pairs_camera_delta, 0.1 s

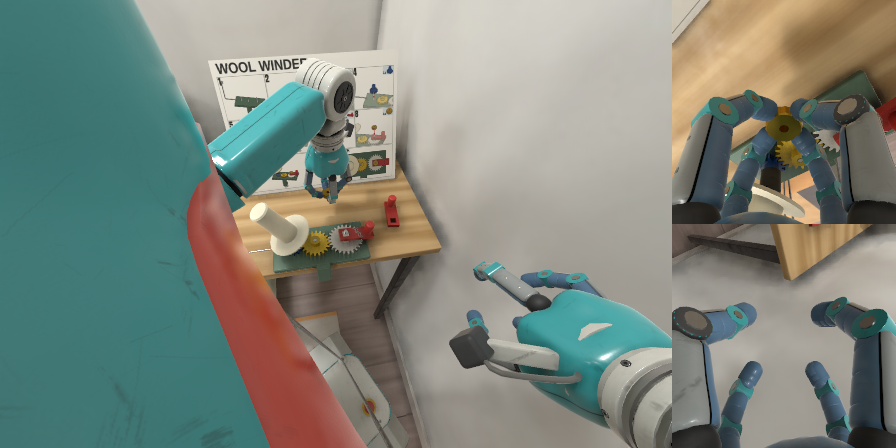R 187 85 249, 10 -7 99, 78 -61 -12, 56, tips 0 -35 123, 34 0 123, 0 34 123, -34 0 123. L -18 -70 501, -1 59 81, 96 -23 18, 19, tips 0 16 121, 16 0 121, 0 -17 121, -17 0 121. Base. Head 54 54. Camera 1206, 0 -59 -81

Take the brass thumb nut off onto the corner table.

R: position x=+0 y=+0 z=+0 grip=+1 thumb thumb_x=+0 thumb_y=+0 thumb_z=+0 index index_x=+0 index_y=+0 index_z=+0 middle middle_x=+0 middle_y=+0 middle_z=+0 ring ring_x=+0 ring_y=+0 ring_z=+0 | L: position x=-17 y=-21 z=+36 rotation rx=+0.0 ry=+3.9 rz=+4.6 grip=-14 thumb thumb_x=+0 thumb_y=-31 thumb_z=-26 index index_x=-41 index_y=-1 index_z=-43 middle middle_x=+0 middle_y=+43 middle_z=-43 ring ring_x=+42 ring_y=-1 ring_z=-42 | base forward=+0 left=+0 turn_left=+0.0
